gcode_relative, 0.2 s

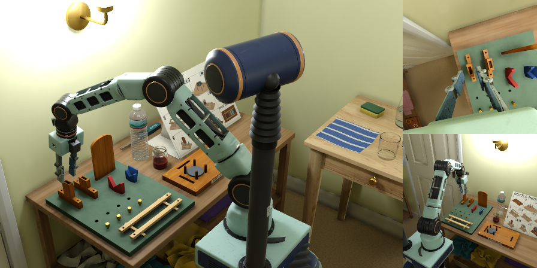R 654 164 929, 21 0 -98, 0 -100 0, 36. Base. Camera -569 975 1964, 53 -66 -53, -78 -62 0

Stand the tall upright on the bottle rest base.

G91 G1 X0.0 Y0.1 Z-13.1
